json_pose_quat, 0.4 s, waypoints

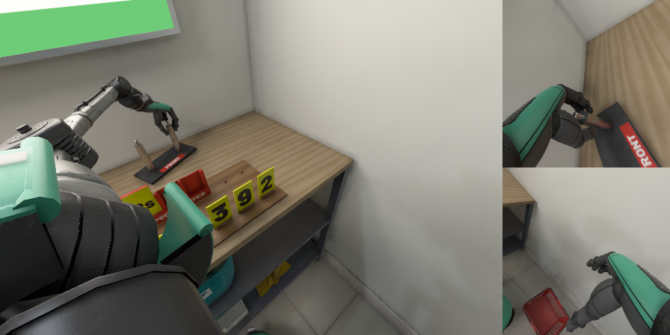R 249 -291 387, 0 0 -100, 99 17 0, 96, tips 15 -12 123, 21 106 124, 4 106 125, -13 107 122, -28 104 102. L 309 812 118, 0 1 -100, -95 -30 0, 21, tips 15 -29 124, 24 -65 125, 6 -64 125, -10 -43 56, -22 -41 51. Base. Head 48 36. Camera 116 65 479, 46 60 -65, 74 -67 -10
{"right": {"position": [0.249, -0.291, 0.387], "rotation": [0.000, 0.644, 0.765, -0.003], "gripper": 0.096, "thumb": [0.015, -0.012, 0.123], "index": [0.021, 0.106, 0.124], "middle": [0.004, 0.106, 0.125], "ring": [-0.013, 0.107, 0.122], "little": [-0.028, 0.104, 0.102]}, "left": {"position": [0.309, 0.812, 0.118], "rotation": [0.004, -0.807, 0.590, 0.003], "gripper": 0.021, "thumb": [0.015, -0.029, 0.124], "index": [0.024, -0.065, 0.125], "middle": [0.006, -0.064, 0.125], "ring": [-0.010, -0.043, 0.056], "little": [-0.022, -0.041, 0.051]}, "base": [0.000, 0.000, 0.000], "head": [0.836, 0.627]}

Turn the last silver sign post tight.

{"right": {"position": [0.249, -0.292, 0.387]}, "left": {"position": [0.309, 0.811, 0.119], "rotation": [0.000, -0.961, 0.278, -0.001], "gripper": 0.030, "thumb": [0.015, -0.025, 0.124], "index": [0.023, -0.069, 0.125], "middle": [0.006, -0.069, 0.125], "ring": [-0.010, -0.041, 0.062], "little": [-0.021, -0.039, 0.056]}, "head": [0.834, 0.625]}
